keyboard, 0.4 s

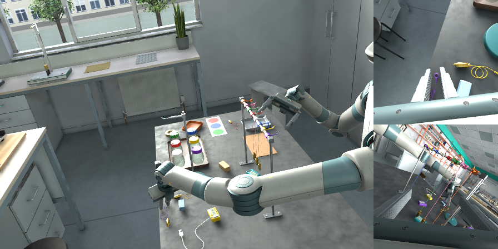R 293 700 1277, -63 7 -77, -73 -39 56, 128. L -239 916 1040, -23 90 37, 85 0 53, 24. Base. Camera 932, -7 46 88, 99 15 0

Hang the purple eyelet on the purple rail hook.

L> x5
